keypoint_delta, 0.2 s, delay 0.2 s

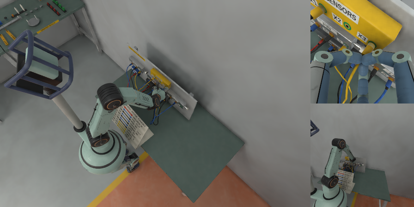R 29 1221 689, 28 61 74, 85 20 -49, 1, tips 0 -8 133, 6 4 130, -8 7 133. Base. Camera 2278, -2 90 43, 100 2 0

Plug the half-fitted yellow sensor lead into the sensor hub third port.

R510501510503500498496498503t500509494i493496495m511491490 B500500500
